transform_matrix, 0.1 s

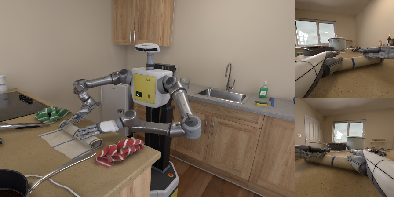R 643 -53 913, 31 62 -72, 92 0 39, 40, tips 30 105 101, 29 155 105, 5 166 110, -19 156 106. L 643 58 913, 30 -62 -73, -92 1 -39, 40, tips 30 -104 101, 29 -155 105, 5 -165 110, -19 -156 106. Base. Camera 1168 821 1400, -77 -57 -28, -61 79 4
right matrix: -0.243 0.920 0.309 0.643 0.788 0.001 0.616 -0.053 0.566 0.393 -0.725 0.913; gripper: 0.040; thumb: 0.030 0.105 0.101; index: 0.029 0.155 0.105; middle: 0.005 0.166 0.110; ring: -0.019 0.156 0.106
left matrix: -0.245 -0.922 0.301 0.643 -0.788 0.009 -0.616 0.058 0.565 -0.388 -0.728 0.913; gripper: 0.040; thumb: 0.030 -0.104 0.101; index: 0.029 -0.155 0.105; middle: 0.005 -0.165 0.110; ring: -0.019 -0.156 0.106
base: 0.000 0.000 0.000

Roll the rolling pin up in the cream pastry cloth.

right matrix: -0.239 0.922 0.304 0.651 0.784 -0.001 0.620 -0.053 0.572 0.387 -0.723 0.912; thumb: 0.030 0.104 0.102; index: 0.029 0.154 0.105; ring: -0.020 0.155 0.106
left matrix: -0.240 -0.924 0.297 0.651 -0.784 0.004 -0.621 0.058 0.573 -0.382 -0.726 0.911; middle: 0.005 -0.166 0.110; ring: -0.021 -0.155 0.107
